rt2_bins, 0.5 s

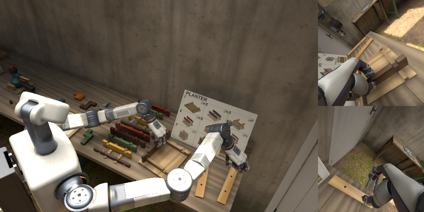R 748 -363 996, 0 1 -100, 41 -91 0, 54, tips 15 12 124, 24 81 125, 6 81 125, -10 40 66, -22 39 59. L 573 15 924, -1 -2 -100, -22 97 -2, 8, tips 15 -35 124, 23 -59 125, 6 -58 125, -10 -42 56, -22 -42 51. Base. Camera -14 -735 1994, 47 60 -64, 80 -60 2

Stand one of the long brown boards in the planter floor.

0 128 128 128 128 128 128 112 128 128 128 128 128 128 128 128 128 128 128 128 128 128 128 128 128 121 128 128 128 255 128 128 128 128 128 128 128 128 128 128 128 128 128 128 128 128 128 128
